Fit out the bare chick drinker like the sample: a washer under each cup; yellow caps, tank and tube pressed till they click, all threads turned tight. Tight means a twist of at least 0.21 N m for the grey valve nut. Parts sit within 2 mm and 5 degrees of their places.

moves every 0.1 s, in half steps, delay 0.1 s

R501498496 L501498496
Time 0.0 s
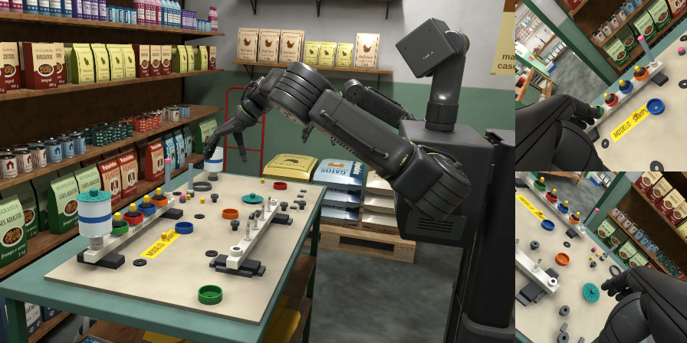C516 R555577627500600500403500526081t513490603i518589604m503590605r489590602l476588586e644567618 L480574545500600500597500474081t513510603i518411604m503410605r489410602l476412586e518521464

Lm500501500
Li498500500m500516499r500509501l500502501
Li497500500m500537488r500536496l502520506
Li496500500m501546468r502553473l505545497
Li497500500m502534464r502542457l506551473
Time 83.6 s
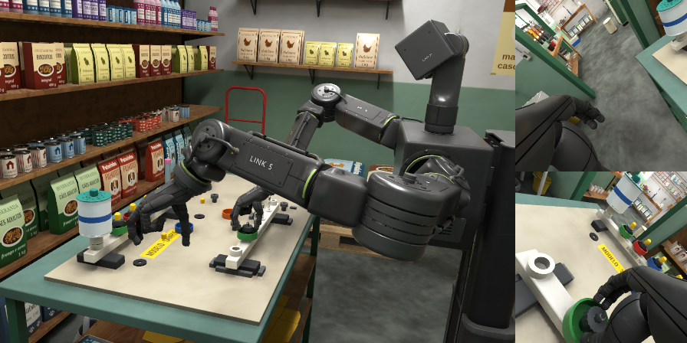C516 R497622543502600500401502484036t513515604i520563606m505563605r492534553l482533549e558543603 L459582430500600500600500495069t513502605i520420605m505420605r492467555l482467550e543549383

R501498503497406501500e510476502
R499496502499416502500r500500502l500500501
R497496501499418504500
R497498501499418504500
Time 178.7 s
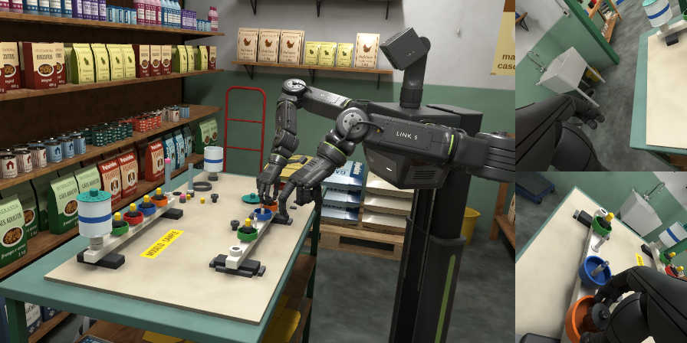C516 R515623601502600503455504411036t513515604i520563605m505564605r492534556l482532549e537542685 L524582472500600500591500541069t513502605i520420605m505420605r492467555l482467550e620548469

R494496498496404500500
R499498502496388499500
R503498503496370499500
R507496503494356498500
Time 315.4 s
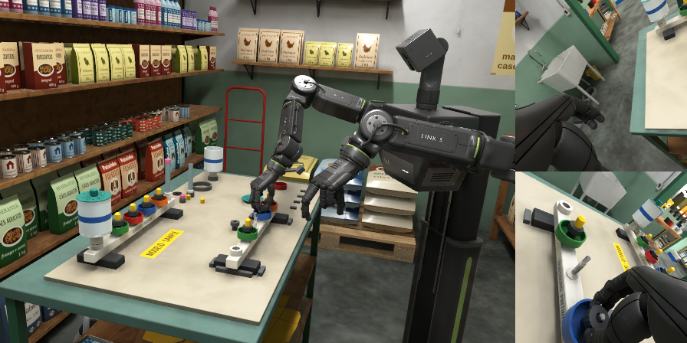C516 R508623582501600501406501467019t512520604i520551606m506553606r492534548l482534544e541542653 L536582470500600500591500541069t513502605i520420605m505420605r492467555l482467550e632549467

R502496505499646502500e503488375
R505496504501646503500m500487494r499501499e517474356
R505496504502646501500e526480356
R505496504502646501500e537484355
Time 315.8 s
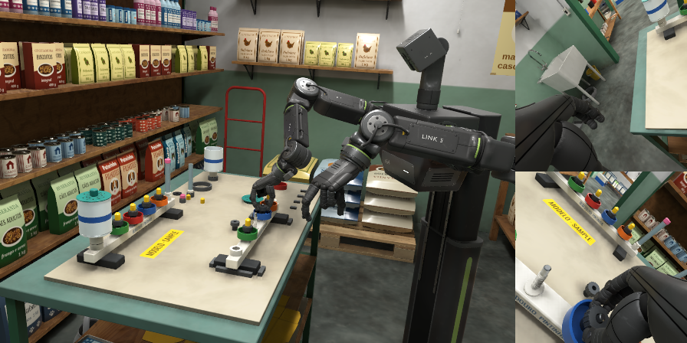C516 R507623582500600500410500544019t512520604i520551606m505552606r491535547l482535543e542539633 L536582469500600500591500541069t513502605i520420605m505420605r492467555l482467550e632549467

R506496502502632501500e542490368
R506494500500592500500e535494404
R504494500500550500500
hold
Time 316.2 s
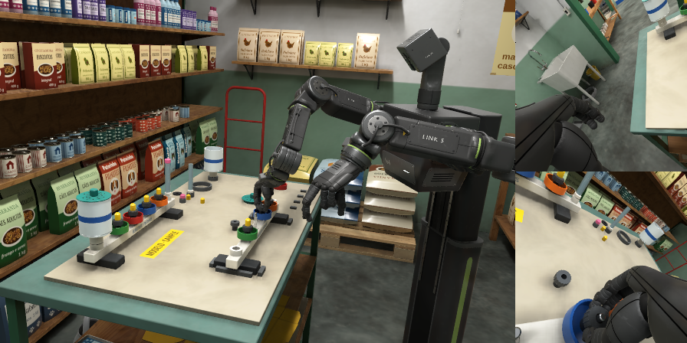C516 R507623582499600500456499590019t512520604i520551606m505552606r491535547l482535543e547537616 L536582469500600500591500541069t513502605i520420605m505420605r492467555l482467550e632549467

hold
hold
R504496501499500497500t504520494i498489496m500488495r500501500
R506496502499492497500t502509498i499495498m500494498
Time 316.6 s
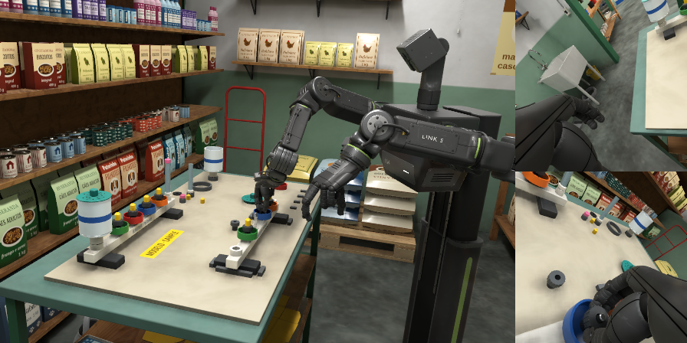C516 R507623582499600501461499592019t512520604i521551606m505553606r491535547l482535543e548537616 L536582469500600500591500541069t513502605i520420605m505420605r492467555l482467550e632549467

R506496502499456497500t500499500i500501500m499500500r500499500e485496539
R504496501499414497500t500499500m500501500r500499500e478490569
R502498501499380497500t500499500i500501500m500502500e474486595
R504498501499364497500t499499500i500501500m500502500e469502619
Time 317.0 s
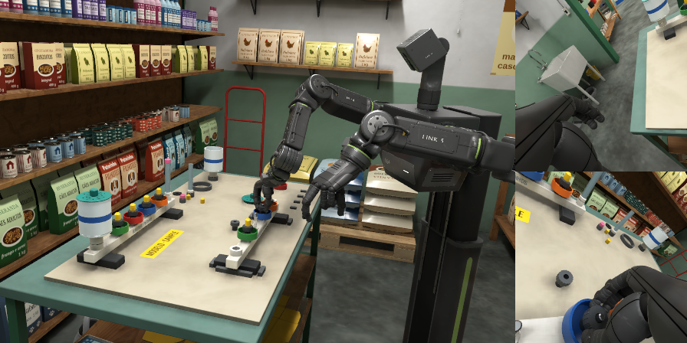C516 R507622582500600500431500572024t513517605i521553606m505554607r491535547l482535543e545535624 L536582469500600500591500541069t513502605i520420605m505420605r492467555l482467550e632549467

R504498500498358499500t499497499i500503499m500504499e467526642
R503498497498356499500t500493500i500512499m500509499r500499503l500500502e471542652
R501498498497356501500t500497500i499512499l500499503
R502498501497356501500t501500501i499507500r500499506l500499505e496540633
